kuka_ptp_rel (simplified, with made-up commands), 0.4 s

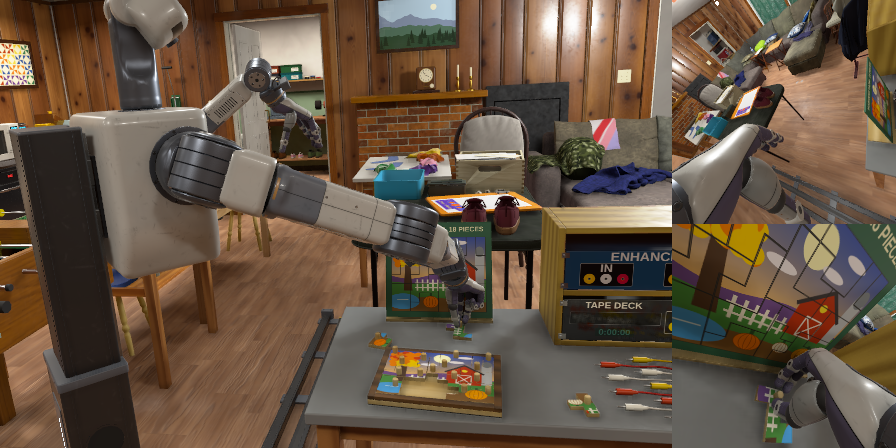R joints 66 22 -95 54 61 -31 28, 706 -140 28, 0 0 -100, 95 33 0, 14, tips 15 32 124, 24 61 126, 6 61 125, -10 40 66, -21 39 60. L joints 76 57 -44 110 66 -98 40, 551 296 446, 0 0 -100, -100 0 0, 96, tips 15 12 123, 21 -106 124, 4 -106 125, -13 -107 122, -28 -104 102. Torso joints 753. Base. Camera -242 -1014 611, 55 80 -25, 82 -57 -6

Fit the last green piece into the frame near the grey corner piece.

R: PTP_REL {A1 -0.32, A2 -0.23, A3 0.04, A4 -0.61, A5 0.17, A6 0.38, A7 -0.39}
R: GRIP(0.4)
R: SET_thumb({thumb_x 0.1, thumb_y 3.0, thumb_z 0.0})
R: SET_index({index_x 0.1, index_y -5.7, index_z 0.2})
R: SET_middle({middle_x 0.0, middle_y -5.2, middle_z 0.1})
